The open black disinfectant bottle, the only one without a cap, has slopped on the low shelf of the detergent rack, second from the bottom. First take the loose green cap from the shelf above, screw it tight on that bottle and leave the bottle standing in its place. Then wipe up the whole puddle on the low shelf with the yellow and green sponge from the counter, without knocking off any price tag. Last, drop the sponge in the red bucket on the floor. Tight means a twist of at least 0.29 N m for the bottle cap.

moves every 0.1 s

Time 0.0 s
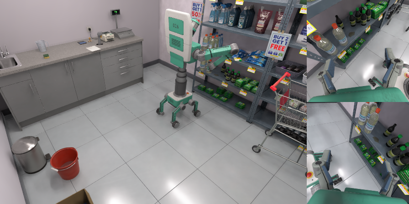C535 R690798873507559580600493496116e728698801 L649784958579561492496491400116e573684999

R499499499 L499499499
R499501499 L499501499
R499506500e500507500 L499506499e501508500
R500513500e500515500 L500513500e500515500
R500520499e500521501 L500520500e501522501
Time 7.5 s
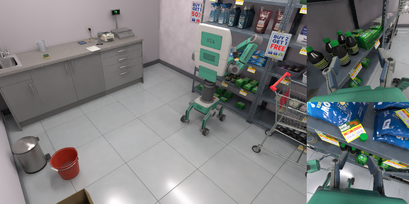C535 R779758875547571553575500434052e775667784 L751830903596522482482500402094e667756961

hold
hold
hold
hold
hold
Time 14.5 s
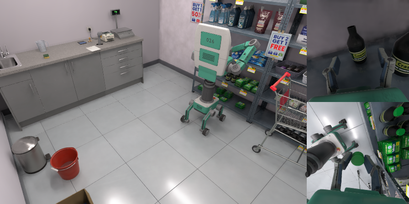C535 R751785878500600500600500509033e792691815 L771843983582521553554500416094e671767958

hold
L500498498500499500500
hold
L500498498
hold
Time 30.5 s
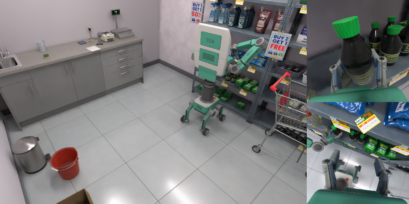C535 R766753866530581550579508439088e790674776 L759837948591522535536500407059e664762962

R515469482508487490500e525520457 L506504552500494501500
R515470483508488490500e523523459 L508505551500493501500
R514472484508488490500e521525462 L511505550501493500500
R510477487506491492500e520524472 L517506547501492500500
R507485491504494495500e514519482 L523507544500490500500
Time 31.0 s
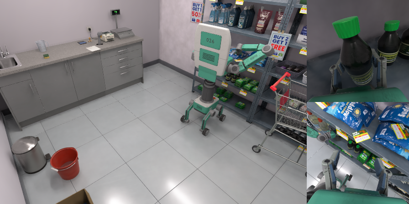C535 R772739858531569566590501457088e801686754 L767841975586521546548500412059e665763961

R504492496502497497500 L529509540500489500500
L533511535500489501500
L535511529500490501500
L534510524500492500500
L526508517
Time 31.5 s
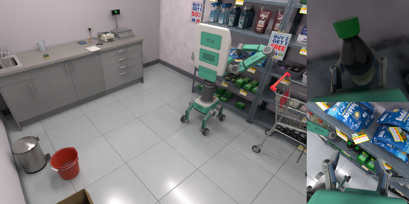C535 R773738858531567567591500458088e802688752 L784847992577522560562500421059e681774951

L519505511500498500500
L513504507500499501500
L510503504
L505501502
hold
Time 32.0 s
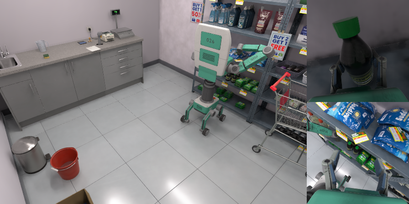C535 R773738858531567567591500458088e802688752 L790850996576522561562501422059e688780945

hold
hold
hold
R498499500 L500499499
hold
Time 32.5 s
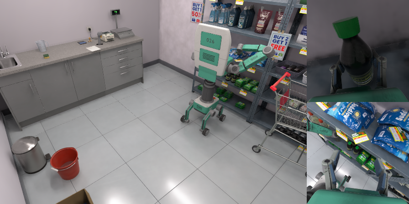C535 R773738858531567567591500458088e802688752 L790850996576522561562501422059e688780944

hold
hold
L499498500
hold
hold
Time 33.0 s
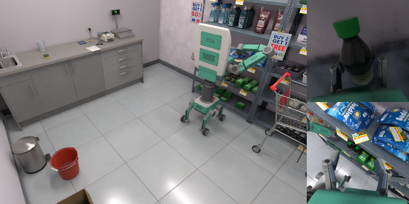C535 R773738858531567567591500458088e802688752 L790850996576522561562501422059e688780945

hold
hold
hold
hold
hold
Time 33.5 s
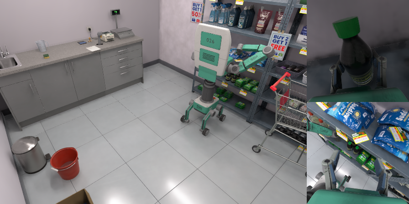C535 R773738858531567567591500458088e802688752 L790850996576522561562501422059e688780945

L499498500500500500540
L499498500500500500540
L499498499500500500540
L499498499500500500540
L499498499500500500540
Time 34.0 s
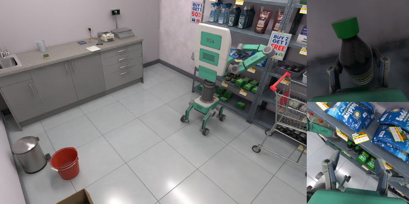C535 R773738858531567567591500458088e802688752 L790850996576522561562500422086e688780945

L499498500500500500528
hold
hold
L498498498
L492496493
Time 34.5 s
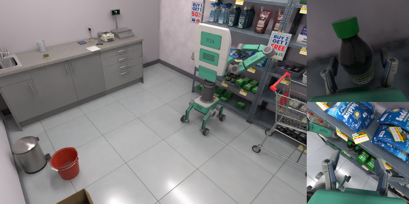C535 R773738858531567567591500458088e802688752 L789850996576522561562500422102e688780945

L485493488500501500500
L475489482500503500500
L467486476500505499500
L462484471500508499500
L462484466500511499500
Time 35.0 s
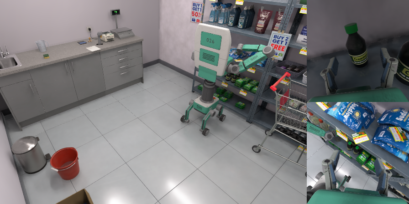C535 R773738858531567567591500458088e802688752 L774844983581522554555500417102e675770956

L466485461500511500500
L471488457500511500500
L478489452500510499500
L484490449500509499500
L489491446500508500500
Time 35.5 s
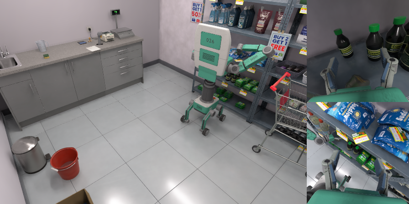C535 R773738858531567567591500458088e802688752 L761838959589522539540499408102e662763962

L492491447500507500500e505497499
L494491446500507500500
L495492446501507500500
L495493446500507499500
L494493447500507499500
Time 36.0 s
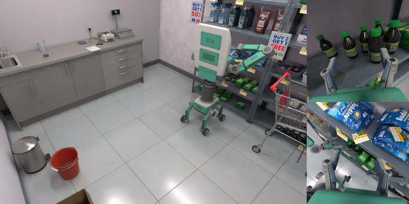C535 R773738858531567567591500458088e802688752 L758835931594522528528499404102e666763961

L490493448500509501500
L487496452500511503500
L485503465499511508500
L483510477499510513500
L481512484500509515500e505479501
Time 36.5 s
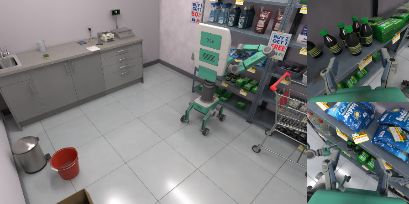C535 R773738858531567567591500458088e802688752 L750836911593536511511501401102e669761960

L481513484500509516500
L481513484499510516500
L481513484499510516500
L482513485499509515500
L483511486499508513500
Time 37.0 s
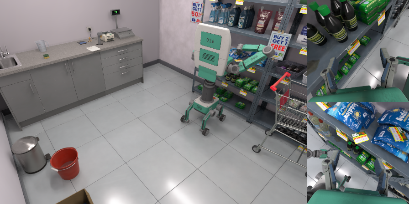C535 R773738858531567567591500458088e802688752 L740844903580560495493501400102e673751959

L486508489500506510500
L491505492500504507500
L495502496500502504500
hold
hold
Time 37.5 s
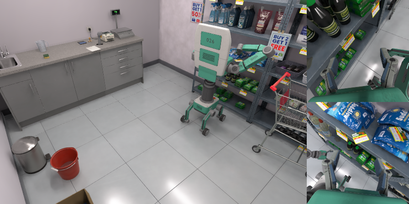C535 R773738858531567567591500458088e802688752 L737846900574567491488500401102e676747958

hold
hold
hold
L500499501
hold
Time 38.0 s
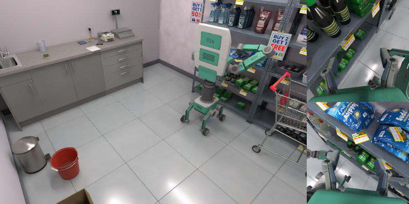C535 R773738858531567567591500458088e802688752 L737846901574567491488500401102e676747958

hold
hold
B499501501
B497505504
R498498500 B495510507
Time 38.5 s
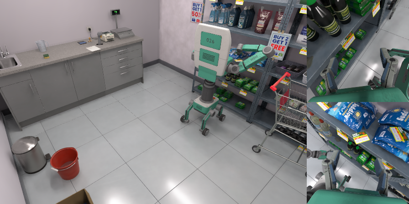C535 R772738858530567568591500459088e802688753 L736846901574567492489500401102e675747958

B492515511
L498499501 B489519515
B486524519
R498498500500500500500 B484528522
B481532525
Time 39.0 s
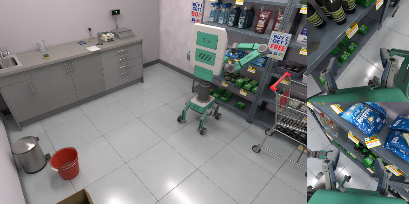C535 R755738868526567569594500465088e793687764 L716846909574567497495500400102e654747961

B479536529
R498499500 B476540532
B474543535
B471547538
B470550540
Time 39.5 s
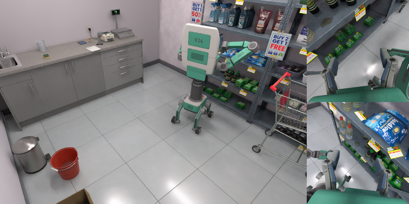C535 R722738883516567572597500478088e775687784 L679846918574567506508500400102e612747962

B468553542
B466555544
B465558547
B464560549
B462561549
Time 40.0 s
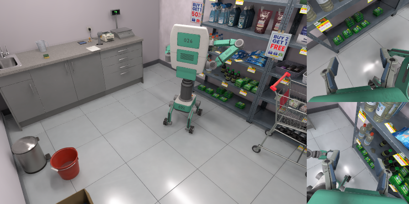C535 R676738897504567574600500495088e745687807 L627846924572567519525500403102e555747956

B461562550
L499498499500500500500 B461563551
B460564552
B460564552
B460564552
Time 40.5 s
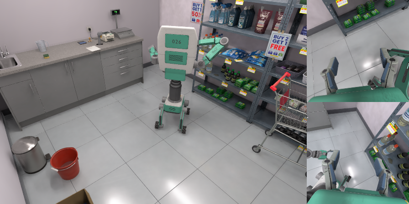C535 R622738902490567573599500514088e708688827 L569846919567567532543500410102e493747937

B460564552
B461564552
B462562550
B463561549
B464559548
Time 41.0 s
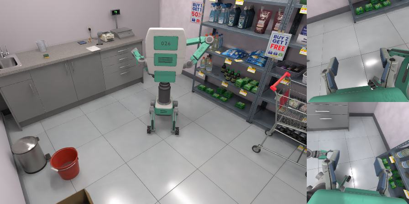C535 R569738897476567570595500532088e667688840 L514846904560567544559500420102e435747907

B465556546
B466554544
B468552542
B471549539
B472546537
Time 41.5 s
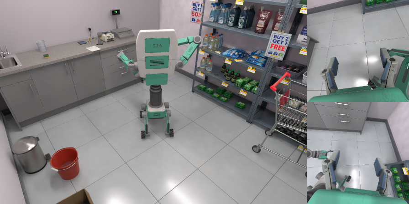C535 R526738885466567565589500547088e631688844 L470846883553567553571500430102e391747873

B475543534
B477539531
B479535528
B481531525
B484527521
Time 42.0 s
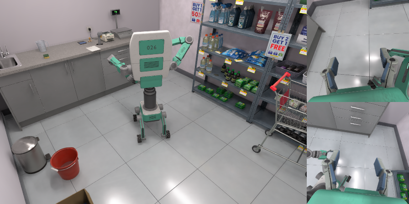C535 R498738873459567562583500556088e606688843 L443846865547567558578500438102e365747845

B488522518
B490518514
B493513510
B495508507
hold
